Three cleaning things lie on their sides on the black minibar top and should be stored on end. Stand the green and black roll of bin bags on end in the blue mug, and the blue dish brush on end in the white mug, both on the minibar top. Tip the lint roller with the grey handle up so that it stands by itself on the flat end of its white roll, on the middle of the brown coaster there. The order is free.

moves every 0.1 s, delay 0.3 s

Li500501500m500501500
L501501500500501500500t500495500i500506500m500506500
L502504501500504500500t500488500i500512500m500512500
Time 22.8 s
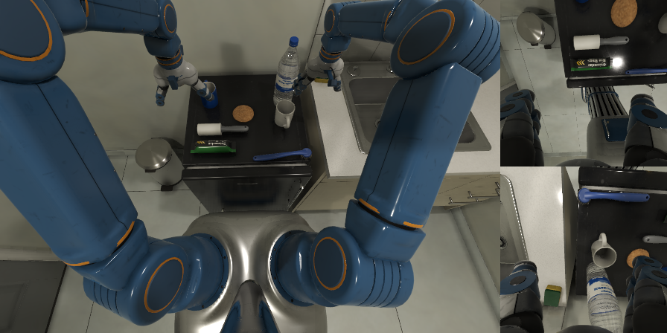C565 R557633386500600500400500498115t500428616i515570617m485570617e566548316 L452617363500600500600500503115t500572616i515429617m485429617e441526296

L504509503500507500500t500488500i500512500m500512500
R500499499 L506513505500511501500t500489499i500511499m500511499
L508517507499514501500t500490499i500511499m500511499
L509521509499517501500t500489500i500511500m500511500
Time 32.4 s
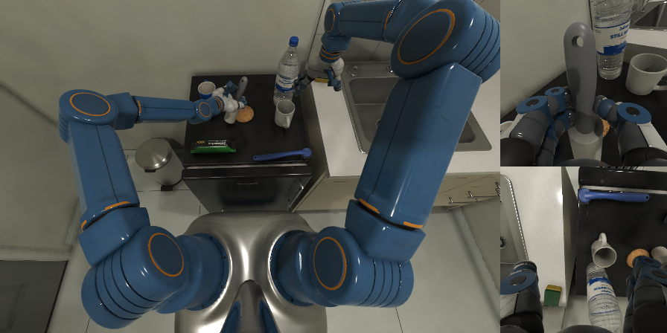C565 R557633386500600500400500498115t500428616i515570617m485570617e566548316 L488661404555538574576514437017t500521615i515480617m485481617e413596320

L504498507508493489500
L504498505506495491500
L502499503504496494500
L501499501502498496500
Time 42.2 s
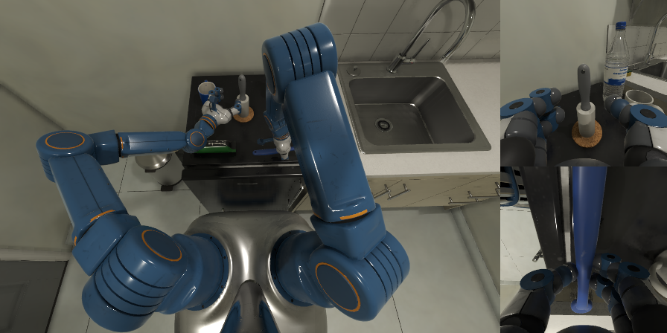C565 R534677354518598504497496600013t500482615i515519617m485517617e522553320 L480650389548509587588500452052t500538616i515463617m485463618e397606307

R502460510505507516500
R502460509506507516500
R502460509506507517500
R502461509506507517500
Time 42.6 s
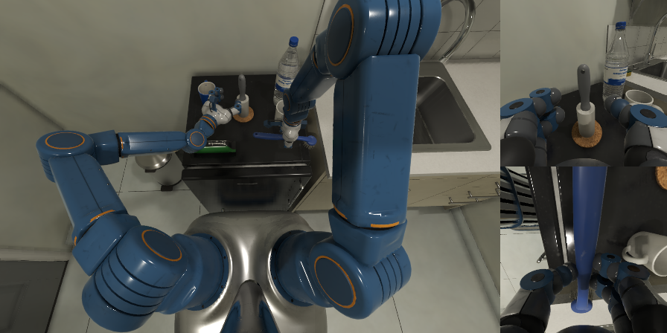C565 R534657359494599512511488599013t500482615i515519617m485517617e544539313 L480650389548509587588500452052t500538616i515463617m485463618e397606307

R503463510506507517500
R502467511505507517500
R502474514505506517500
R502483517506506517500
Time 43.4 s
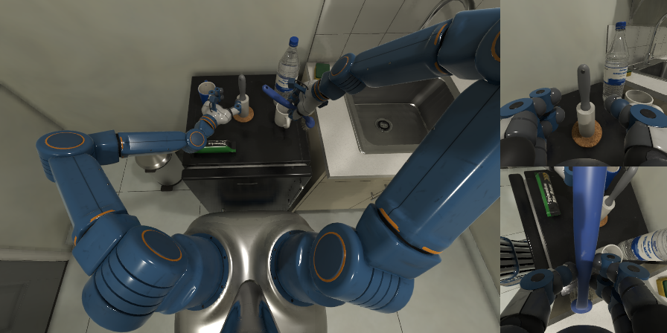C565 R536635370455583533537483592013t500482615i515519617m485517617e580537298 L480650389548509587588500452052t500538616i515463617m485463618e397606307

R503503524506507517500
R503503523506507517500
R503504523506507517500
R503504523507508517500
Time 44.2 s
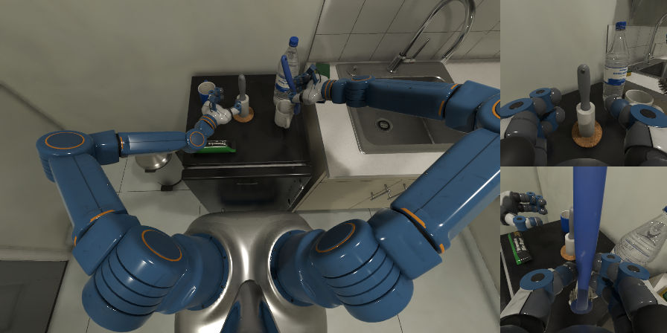C565 R540637390432545558562492578013t500482615i515519617m485517617e608575298 L480650389548509587588500452052t500538616i515463617m485463618e397606307

R501502511504504509500
R501501507502503506500
R500500503501502503500
hold
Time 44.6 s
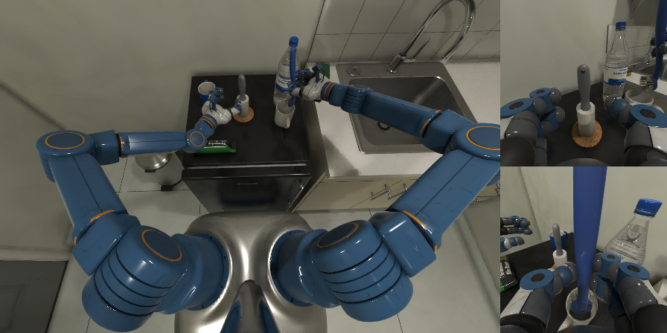C565 R541638398430529566568499573013t500482615i515519617m485517617e611593298 L480650389548509587588500452052t500538616i515463617m485463618e397606307

hold
Rt500511494i500487493m500488493
hold
hold
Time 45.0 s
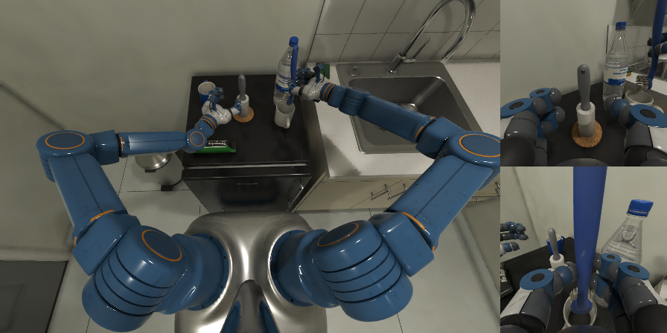C565 R541638399431526567569500572013t500482615i515519617m485517617e611596298 L480650389548509587588500452052t500538616i515463617m485463618e397606307

hold
hold
R500499499
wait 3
R499502500
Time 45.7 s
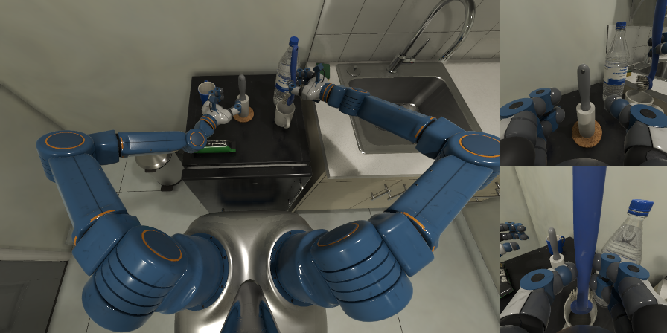C565 R541638398431526567569500572013t500482615i515518617m485517617e611596297 L480650389548509587588500452052t500538616i515463617m485463618e397606307

R499506500500499501500
R499512500499499501500
R499518500
R499523500
R500527500
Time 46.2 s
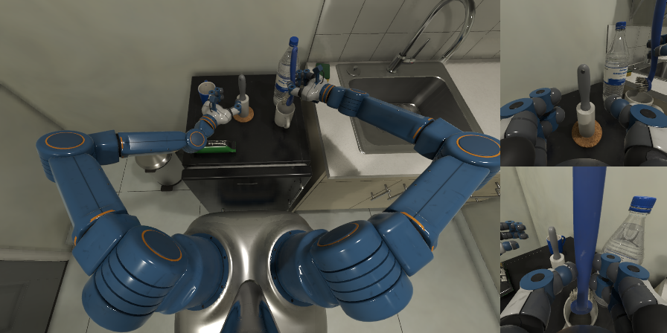C565 R541641399430526566569501572013t500482615i515518617m485517617e611598298 L480650389548509587588500452052t500538616i515463617m485463618e397606307

R500529499499501501500
R500529499
R500526499500500500500
R500522499
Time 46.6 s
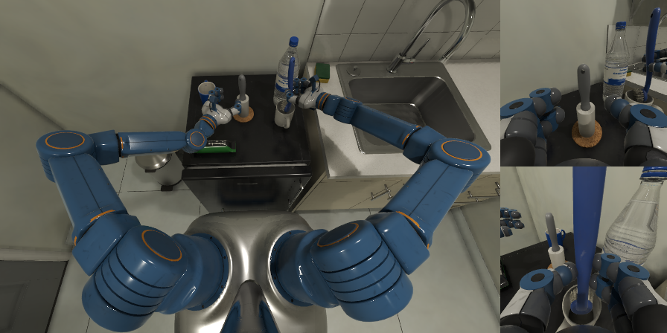C565 R540653399430526566569502572013t500482615i515518617m485517617e609607299 L480650389548509587588500452052t500538616i515463617m485463618e397606307

R500516500
R500511500
R500507499
R500504499
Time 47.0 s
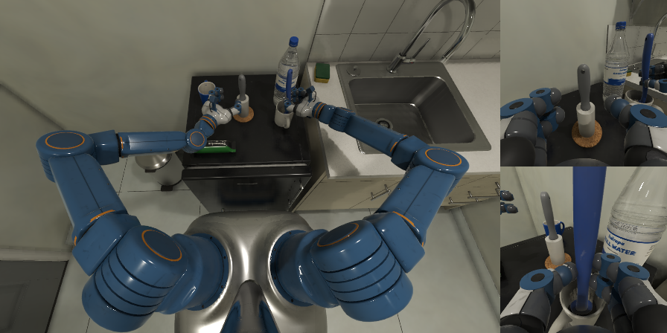C565 R541663399430526566569502572013t500482615i515518617m485517617e607614299 L480650389548509587588500452052t500538616i515463617m485463618e397606307

hold
hold
hold
R500500500500499500500t500506497i500493497m500494497 Lt500505500i500495500m500495500
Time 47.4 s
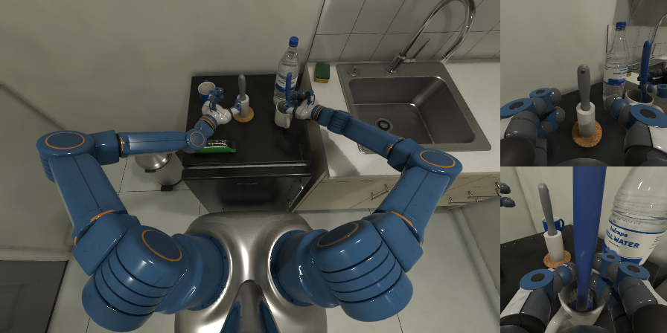C565 R540665399430526566569502572013t500482615i515518617m485517617e606616299 L480650389548509587588500452052t500538616i515463617m485463618e397606307

Rt500501500i500499500m500499500 L500500499
R500499500500499500500t500499500i500501500m500501500 L499501498499501502500
Rt500499500i500502500m500502500 L499502497498503504500
R500499499t500498499i500502499m500502499 L498503495496505507500
R501499498t500497499i500503499m500503499 L497505493494506509500
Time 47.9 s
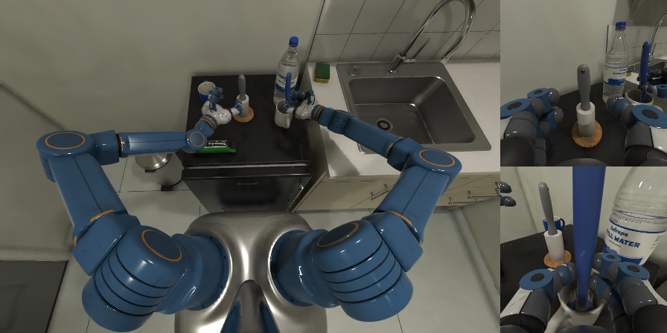C565 R541665399429526565568502573016t500481616i515520618m485518618e606615300 L480650388548510587588500452059t500542616i515460617m485460618e397605307

R504497496500501500500t500490500i500509500m500509500 L496506492493507512500
R509494492t500486500i500512500m500513500 L496508490492509514500
R516491485500501500500t500489500i500510500 L495508489491509514500
R522487479t500493500 L495508489491509514500
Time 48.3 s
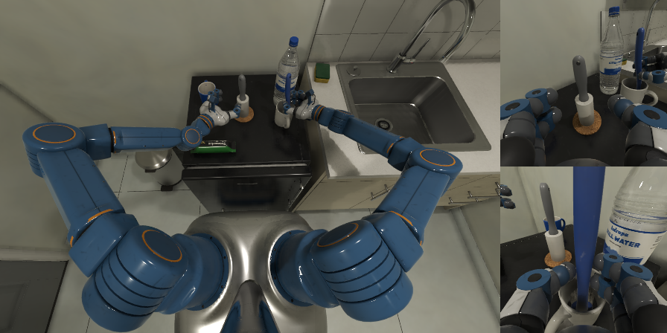C565 R541664398429526566568502573022t500477615i515523617m485521617e607615299 L478653386553523581582508444061t500542616i515459617m485459618e396595307

R529484474 L496508490491509515500
R533481472 L496508490491509515500
R535479473 L496508490490509515500
R535478476 L495509490490509515500
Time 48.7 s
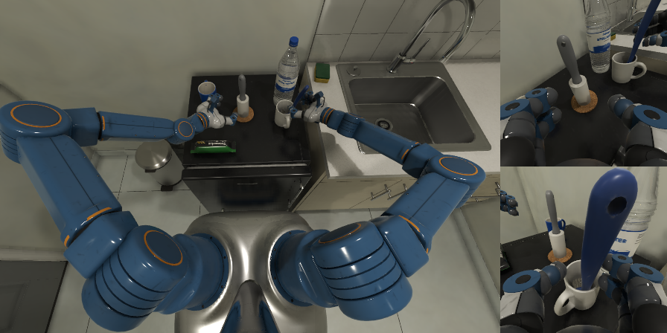C565 R550659390430526566569502572043t500467616i515532617m485532617e614610290 L476656381556545569571517431061t500543616i515459617m485459618e399580309

R532479480 L495509491491509515500
R528481485 L495509490491509515500
R520486489 L496508490491509514500
R513491493 L496508490491509514500
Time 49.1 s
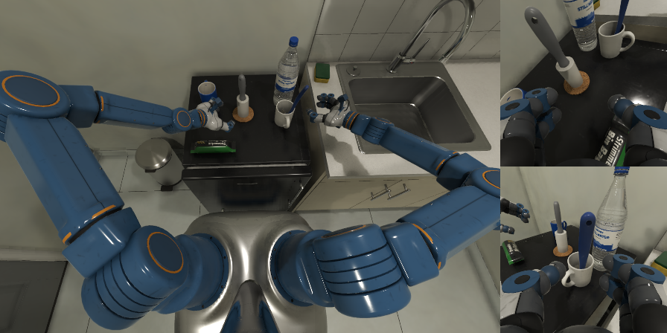C565 R565650379430526566569502572044t500466616i515533617m485533617e621599277 L474660377553566554556521420061t500543616i515459617m485459618e408568312

R506496497 L496509490491509515500
L496509490491509515500
R501500500 L496508491491509515500
L495508490491509515500
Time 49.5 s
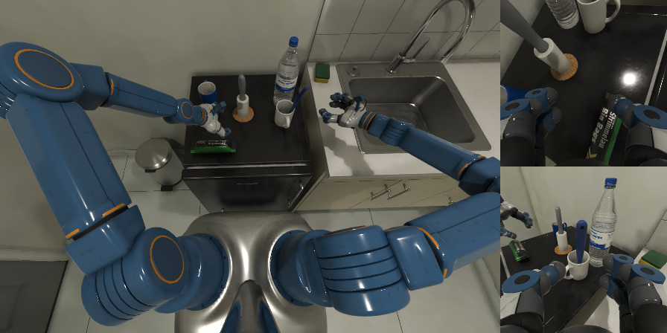C565 R572646376430526566569502572044t500466616i515533617m485533617e623594273 L473664373543582538540520411061t500543616i515459617m485459618e419559315

L495508490491509515500
L496509490490509515500
L497509490491509515500
L496509490491509515500
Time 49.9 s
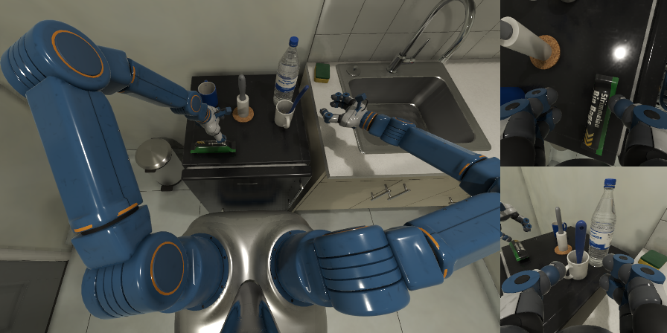C565 R572646376430526566569502572044t500466616i515533617m485533617e623594273 L471668369527594521523515404061t500543616i515459617m485459618e433554318

L497508491492508513500
L497506493493507511500
L498505494495505508500
L498503496497503505500
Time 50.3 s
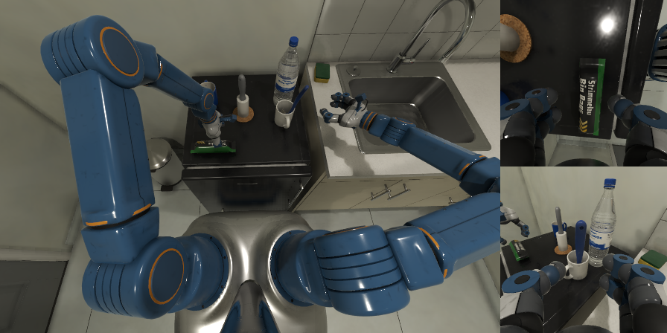C565 R572646376430526566569502572044t500466616i515533617m485533617e623594273 L469672365509599506508505400061t500543616i515459617m485459618e445555321

hold
L500500499500500501500
hold
hold
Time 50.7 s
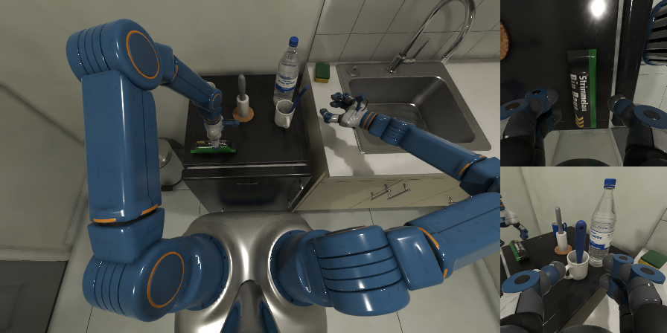C565 R572646376430526566569502572044t500466616i515533617m485533617e623594273 L468673363500600500502500400061t500543616i515459617m485459618e449556322

hold
L500503500
L500508500
L500515499e498513506
L500521499e499517508
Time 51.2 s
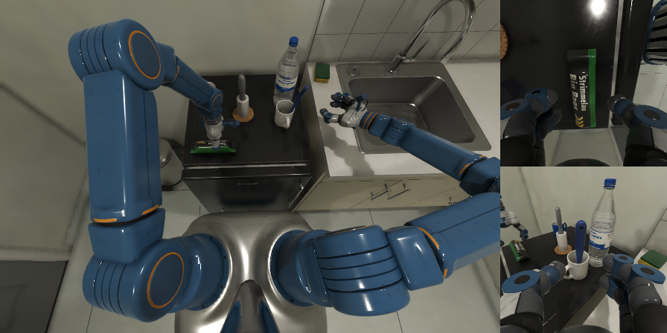C565 R572646376430526566569502572044t500466616i515533617m485533617e623594273 L468674363500600500503500400061t500543616i515459617m485459618e450556323

L499525500e503519508
L500525500
L500522499
L500516500
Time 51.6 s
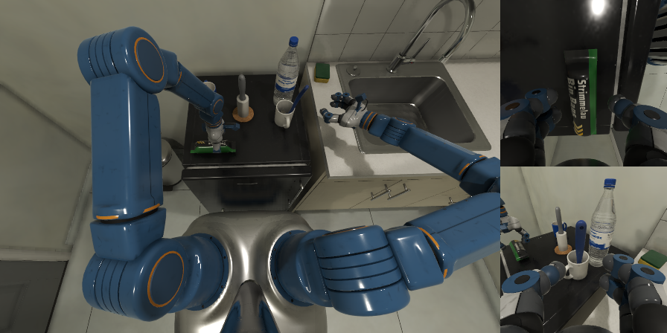C565 R572646376430526566569502572044t500466616i515533617m485533617e623594273 L468681363500600500503500400061t500543616i515459617m485459618e451563326

L500511500
L500506500
hold
hold
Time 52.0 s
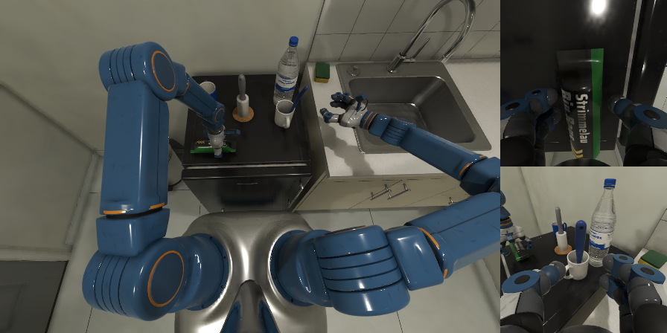C565 R572646376430526566569502572044t500466616i515533617m485533617e623594273 L468690363500600500503500400061t500543616i515459617m485459618e452569328

hold
Lt500495500i500505500m500505500
hold
Lt500495500i500505500m500505500
Lt500495500i500505500m500505500
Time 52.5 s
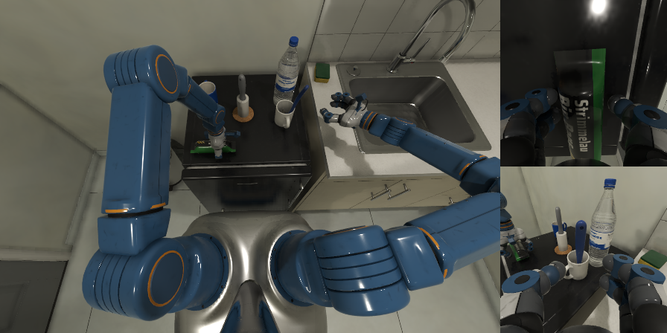C565 R572646376430526566569502572044t500466616i515533617m485533617e623594273 L468691363500600500503500400060t500542616i515459617m485459618e452569328

Lt500495500i500505500m500505500
Lt500495500i500505500m500505500
Lt500499500i500505500m500505500
Lt500495499i500504499m500504499
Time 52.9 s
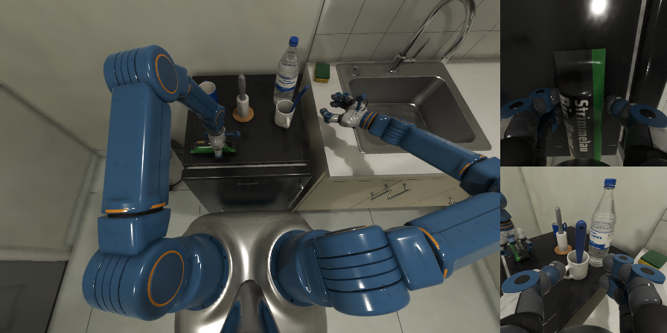C565 R572646376430526566569502572044t500466616i515533617m485533617e623594273 L468691363500600500503500400049t500536616i515465617m485465618e452569328

Lt500486494i500511496m500511496
Lt500477489i500517493m500517493
Lt500476488i500519492m500519492
Lm500520492
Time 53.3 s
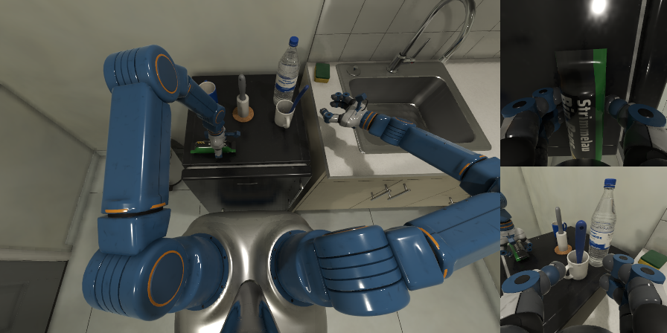C565 R572646376430526566569502572044t500466616i515533617m485533617e623594273 L468691363500600500503500400046t500535616i515467617m485467618e452569328

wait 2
L500496500
L500490500
L500482501501500499500
L499475503502498498500
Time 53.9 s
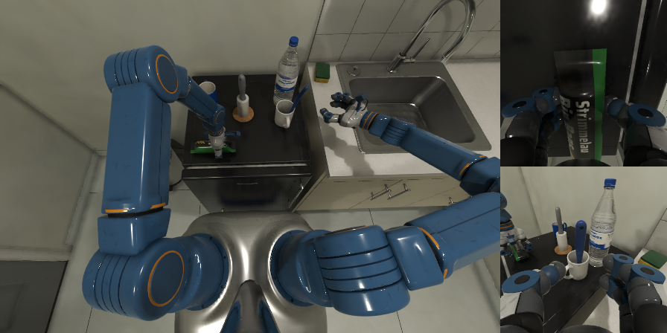C565 R572646376430526566569502572044t500466616i515533617m485533617e623594273 L468691363500600500503500400044t500533615i515467617m485467617e452569328

L497470506504496496500
L496467510507493494500
L496468513509491492500
L496471515510491491500
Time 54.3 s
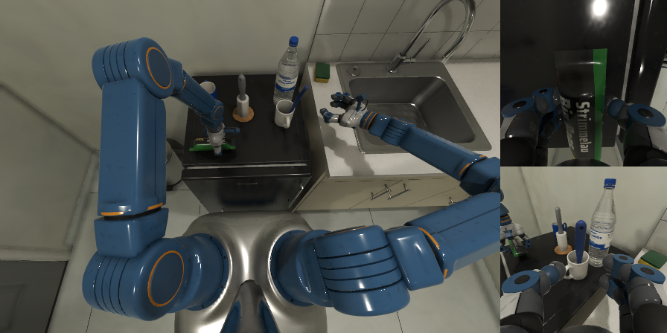C565 R572646376430526566569502572044t500466616i515533617m485533617e623594273 L468683364502600503505503400044t500533615i515467617m485467617e448561325

L496473516510490490500
L495473516511490490500
L495473516511490490500
L495473516511490490500
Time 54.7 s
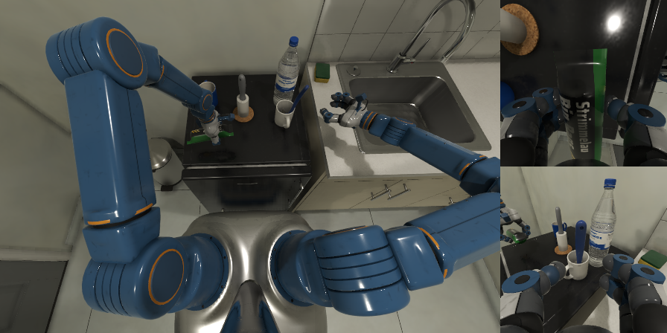C565 R572646376430526566569502572044t500466616i515533617m485533617e623594273 L466670370514598517519515403044t500533615i515467617m485467617e440552319

L495474517511489489500
L496474516511489489500
L495473516511490490500
L495474516510490490500
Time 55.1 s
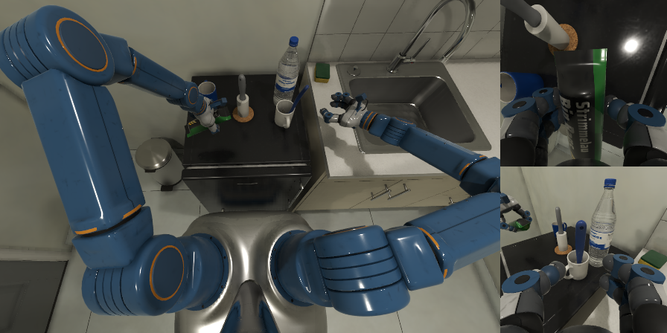C565 R572646376430526566569502572044t500466616i515533617m485533617e623594273 L464658378524590536537526411044t500533615i515467617m485467617e431548314

L495477517511490490500
L496480518511490490500
L496485518511490490500
L495490519511489490500
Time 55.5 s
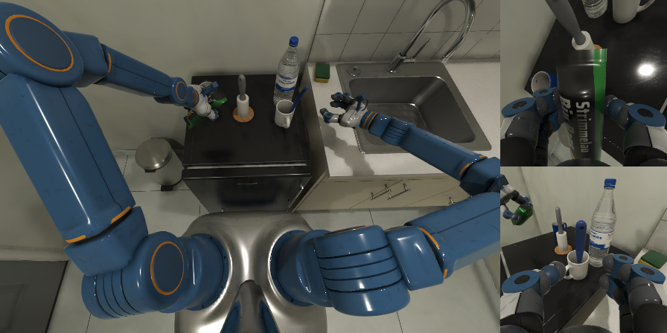C565 R572646376430526566569502572044t500466616i515533617m485533617e623594273 L462647385531579554555531423043t500533615i515467617m485467617e424546310

L495494519511489490500
L495496520511490490500e494515508
L494498520511490490500
L495497520511490490500
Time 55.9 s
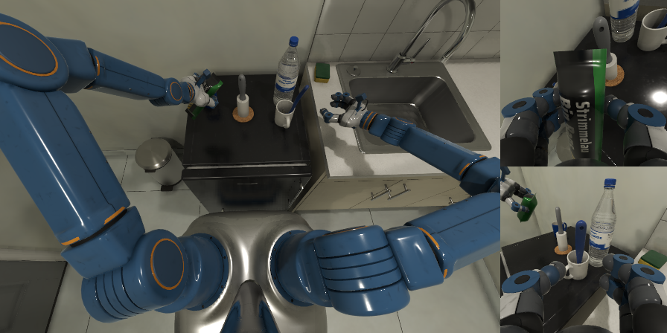C565 R572646376430526566569502572044t500466616i515533617m485533617e623594273 L460642393532563571571533438043t500533615i515467617m485467617e420550310

L494498520511489490500
L495497520511489490500
L495497520511490490500
L495497520512490490500
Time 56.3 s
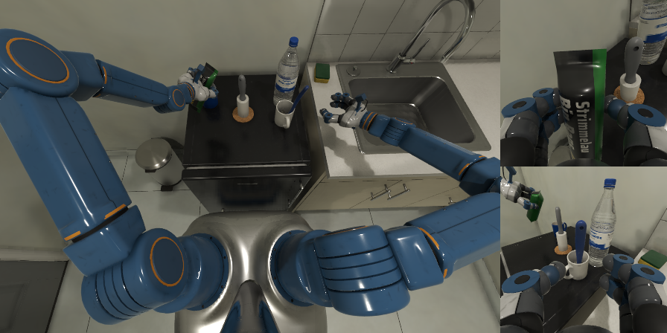C565 R572646376430526566569502572044t500466616i515533617m485533617e623594273 L458642402528546584584530455043t500533615i515467617m485467617e418558314

L495497520511490490500
L495498520511489490500
L495497520511489490500
L495498520511490490500
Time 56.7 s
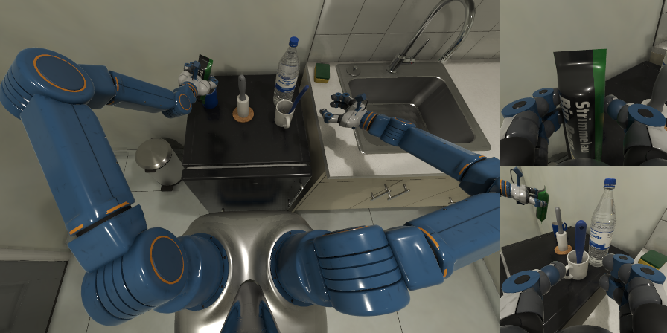C565 R572646376430526566569502572044t500466616i515533617m485533617e623594273 L456641412520528594594522474043t500533615i515467617m485467617e417569318

L496497519511490490500
L496498516509491491500
L497497512507493494500
L498498508505496496500
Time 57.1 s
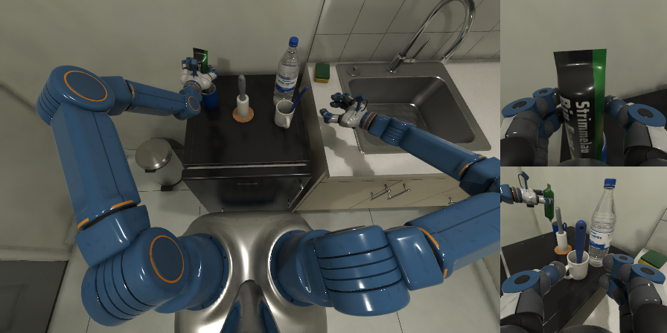C565 R572646376430526566569502572044t500466616i515533617m485533617e623594273 L454640421507510599599509492043t500533615i515467617m485467617e419581323

L500499504503498497500
hold
hold
hold
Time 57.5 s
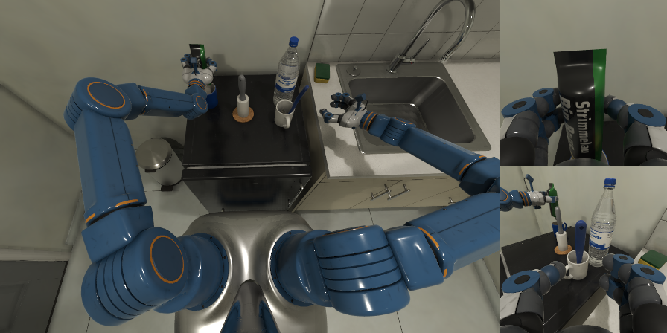C565 R572646376430526566569502572044t500466616i515533617m485533617e623594273 L452640426499501600600500501043t500533615i515467617m485467617e422587324

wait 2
L500501500
L500505500
L500512499501500500500
L500517499
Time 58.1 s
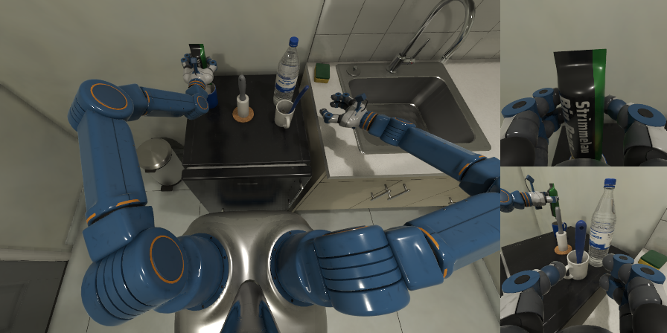C565 R572646376430526566569502572044t500466616i515533617m485533617e623594273 L452640426498500600600500502043t500533615i515467617m485467617e422588324

L499523499
L499527499
L500529499
L500528499
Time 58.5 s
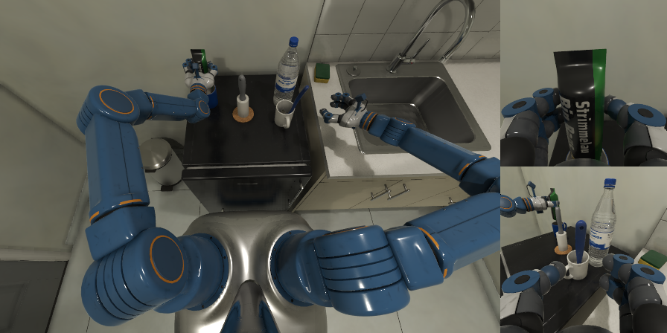C565 R572646376430526566569502572044t500466616i515533617m485533617e623594273 L452648426498499600600500502043t500533615i515467617m485467617e423594325

L500526499
L500522499
L500516499
L500511499
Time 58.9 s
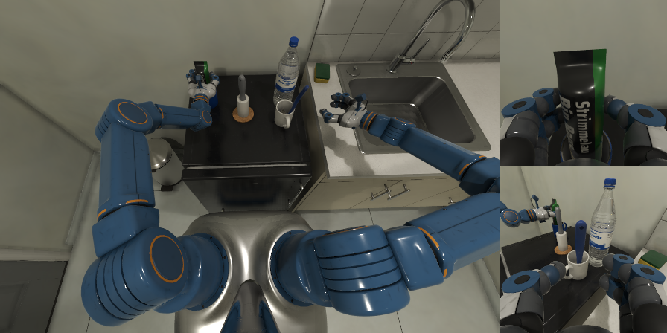C565 R572646376430526566569502572044t500466616i515533617m485533617e623594273 L452660426498499600600500502043t500533615i515467617m485467617e426605326

L500507500
L500503500
L500501499
hold
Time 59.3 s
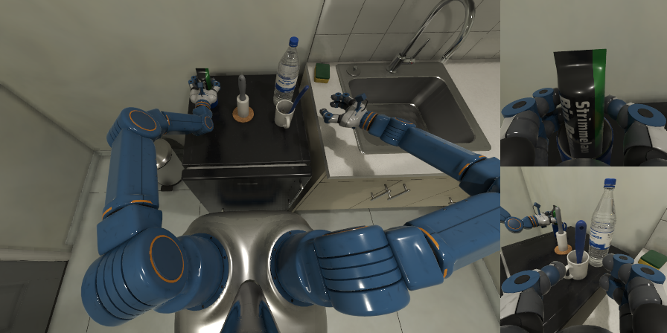C565 R572646376430526566569502572044t500466616i515533617m485533617e623594273 L452666426498499600600500502043t500533615i515467617m485467617e428610325

hold
hold
L500499500500499500500t500488496i500510497m500511497
L500499500500498500500t500501500i500501500m500501500
Li500499500m500499500
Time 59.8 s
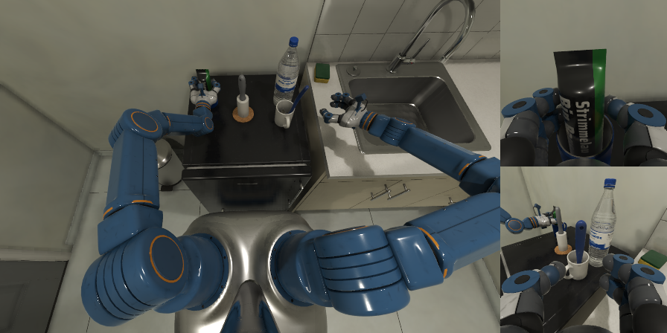C565 R572646376430526566569502572044t500466616i515533617m485533617e623594273 L452667426498499600600500502043t500533615i515467617m485467617e428610325

Lt500501500i500499500m500498500
Lt500501500i500498500m500498500
L500499498t500502500i500498500m500498500
L500498494500501500500t500509500i500491500m500491500
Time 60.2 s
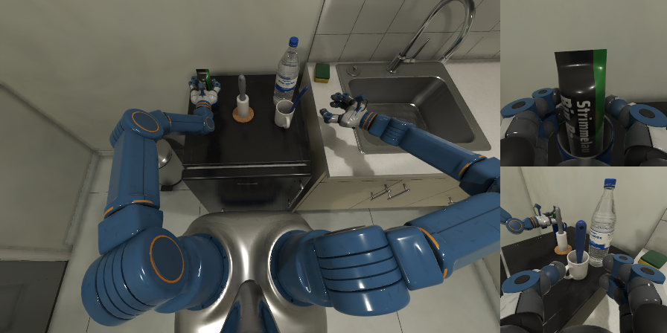C565 R572646376430526566569502572044t500466616i515533617m485533617e623594273 L452667426496499600600500504048t500536615i515465617m485465617e429611325

L500498487t500510500
L501497478500501500500t500507500m500493500
L500494469
L501488463
L501483462
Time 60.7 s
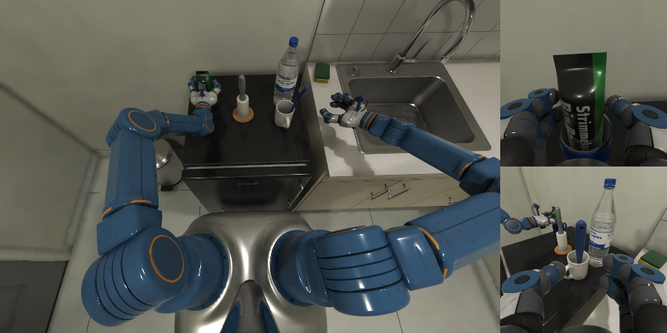C565 R572646376430526566569502572044t500466616i515533617m485533617e623594273 L452666422497499600600500503062t500543615i515459617m485459618e425608325

L501480467
L501480473
L501482482t500500501
L500487490
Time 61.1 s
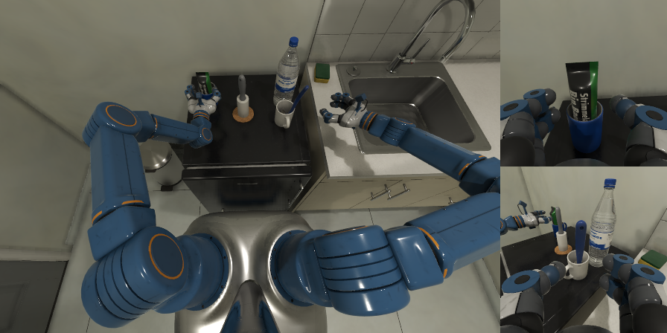C565 R572646376430526566569502572044t500466616i515533617m485533617e623594273 L453661407498500600600500502066t500545615i515456617m485457618e417598322

L500493495
hold
hold
hold
